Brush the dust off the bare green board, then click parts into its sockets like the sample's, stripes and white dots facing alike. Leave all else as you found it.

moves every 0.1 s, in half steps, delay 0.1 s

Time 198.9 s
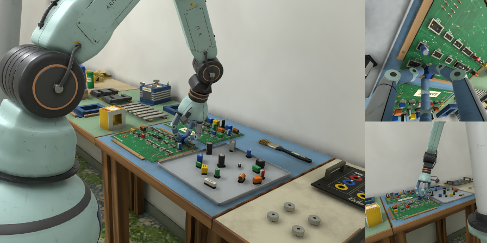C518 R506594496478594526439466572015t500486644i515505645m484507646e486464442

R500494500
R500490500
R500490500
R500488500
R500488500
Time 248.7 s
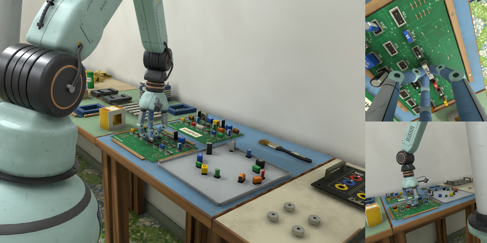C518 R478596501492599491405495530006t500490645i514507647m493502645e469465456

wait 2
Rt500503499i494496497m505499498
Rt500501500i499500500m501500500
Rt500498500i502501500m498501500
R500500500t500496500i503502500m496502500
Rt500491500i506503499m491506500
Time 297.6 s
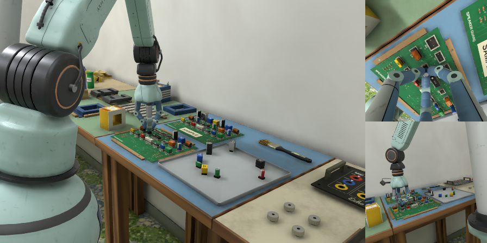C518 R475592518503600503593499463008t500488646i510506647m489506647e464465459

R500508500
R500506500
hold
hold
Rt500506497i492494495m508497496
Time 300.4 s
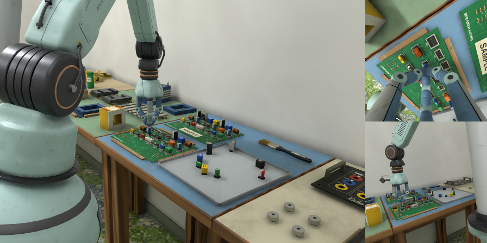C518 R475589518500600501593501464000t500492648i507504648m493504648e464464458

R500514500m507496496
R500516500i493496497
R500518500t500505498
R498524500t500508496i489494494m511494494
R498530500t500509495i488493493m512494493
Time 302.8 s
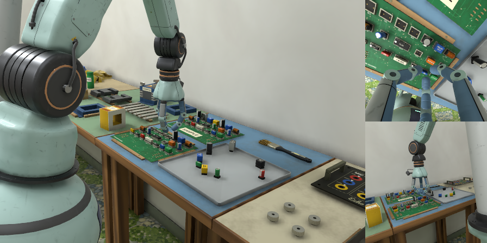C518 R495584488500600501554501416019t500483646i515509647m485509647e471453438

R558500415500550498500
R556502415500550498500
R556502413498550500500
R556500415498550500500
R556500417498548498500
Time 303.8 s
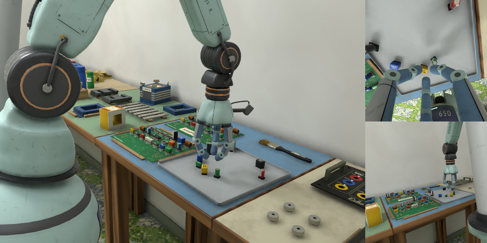C518 R525587444500600501469501405019t500483646i515509647m485509647e482453422

hold
R502504498
hold
hold
R500510502
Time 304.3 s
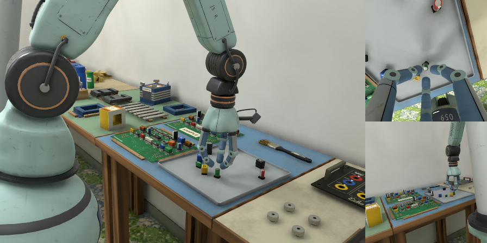C518 R526589442500600501466501406019t500483646i515509647m485509647e484454422

R499518504
R499522504
R500520500
R500514498
R500504500
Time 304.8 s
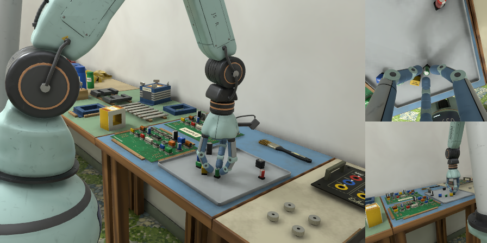C518 R526594443500600501466501406019t500483646i515509647m485509647e487456424

hold
R500500500t500505500i495497500m505497500
hold
Rt500505500i495497499m505497499
Rt500505500i494497499m506497499
Rt500502499i496498498m504498498
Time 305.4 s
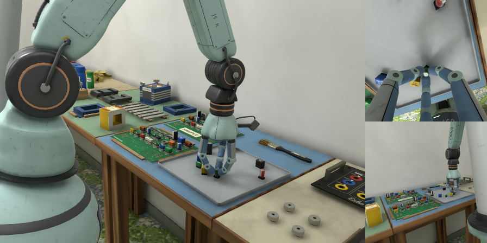C518 R526594443501600501466501406010t500487647i511507647m488506647e487456424

Rt500505497i492495496m508496496
Rt500508495i488493492m512493492
hold
hold
Ri489495494m511494494
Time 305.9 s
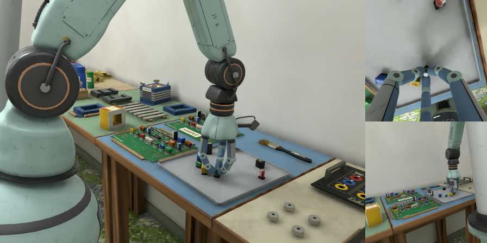C518 R526594443501600501466501406007t500488646i510505646m490506646e487456424

hold
hold
R500498500
R500494500
R500482500
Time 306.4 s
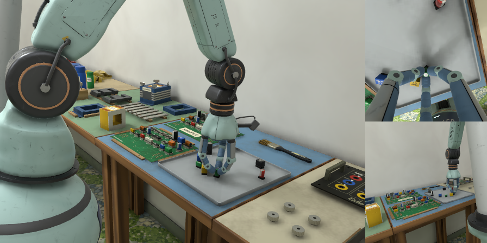C518 R526594443501600501466501406007t500488646i510505646m489506647e487456424

R500470502
R497456507498492500500
R492446514498480500500
R484458525500464500500
R478474536500450500500
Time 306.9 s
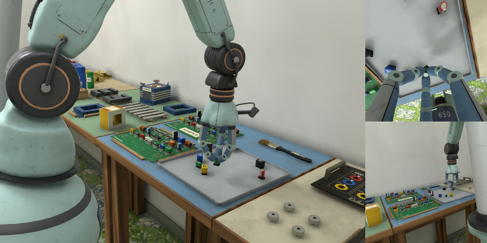C518 R525583445501600500476500403007t500488646i510505646m489506647e478450421

R473488543500440502500
R472496546500436502500
R470500548500434502500
R470500548500434500500
R472500548500434500500
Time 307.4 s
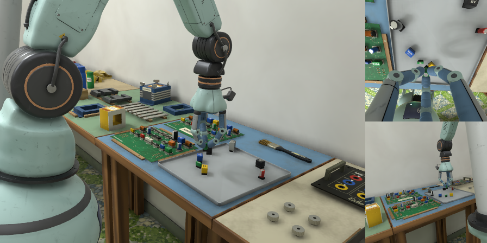C518 R517581457500600500533500406007t500488646i510505646m489506647e475450425

R470500548498432502500
R470500546498434502500
R470500548500434502500
R470500550500434500500
R472502548500436500500
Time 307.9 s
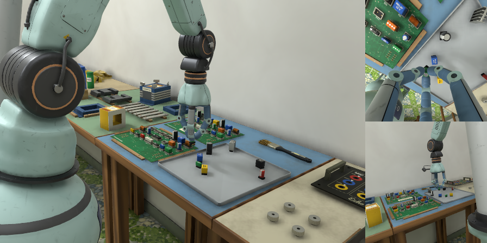C518 R509580470500600499583499445007t500488646i510505646m489506647e473451431

R472502546500434502500
R470500548500434502500
R470498548500434500500
R470500548500434500500
R472500548500434500500
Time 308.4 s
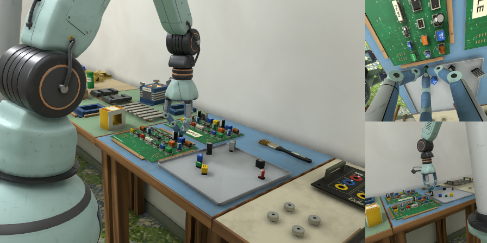C518 R500581483502600498600499505007t500488646i510505646m489506647e471452437

R472500546500434500500
R470500546500436500500
R470502546500436500500
R475508541500442500500
R478516536500450500500
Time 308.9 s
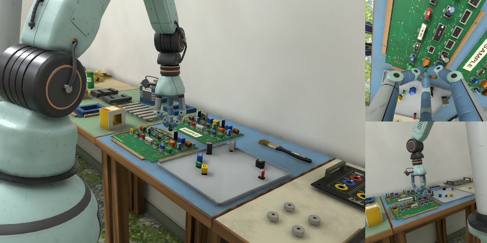C518 R492581496503600499579498561007t500488646i510505646m489506647e468455443

R486528525500466500500
R492540514500482500500
R497542505500492502500
R498536500
R500520500
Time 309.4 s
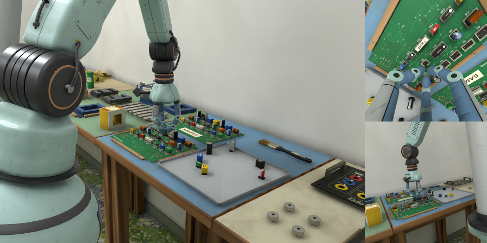C518 R490590500503600499563499578007t500488646i510505646m489506647e470460450

hold
hold
R499502496500500498500
R499506496
R498508498t500508496i490495495m511493494
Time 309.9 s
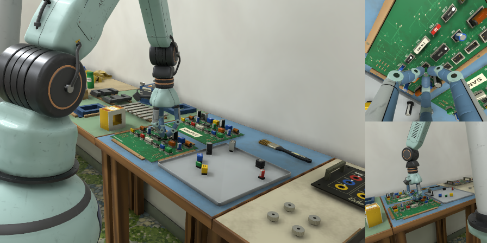C518 R489592500503600499563499578007t500488646i510505646m489506647e470461451

R500508500
R500506500
R500504500
R500504500
hold
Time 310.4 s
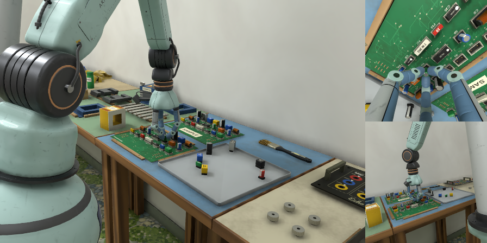C518 R489593500504600499563498578008t500488646i510506647m489506647e471462452

hold
hold
Rt500504498i495498497m506496497
Rt500500499i499500500m501500500
Rt500498500i502501500m498501500
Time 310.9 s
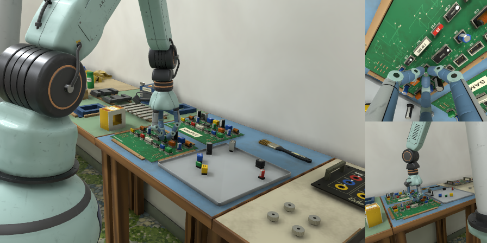C518 R489594500504600499563498578009t500488646i511506647m489506647e471462452

Rt500496500i504502500m496502500
hold
Ri503502500m497502500
hold
Rt500499500
hold
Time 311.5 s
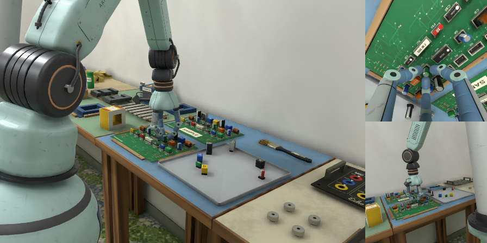C518 R489594500504600499563498578019t500483646i515509647m484509647e471462452

R500498500
R500494500
R500486500
R500482500
R500478500
R500482500500502500500t500504501i495497500m505497500
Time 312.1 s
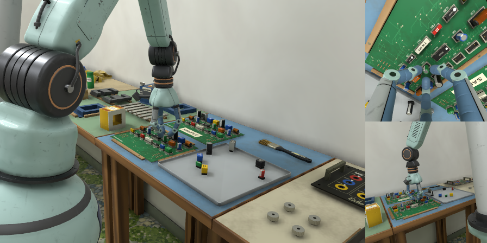C518 R489590500504600499563498578019t500483646i515509647m484509647e470460450

R500490500500508502500
R502496502500516502500t500505500m506497499
R502498500501524504500t500506499i495497499m506497499
R502500500501524504500t500506500i495497500m505497500
R502500500503520504500t500505500m504498500
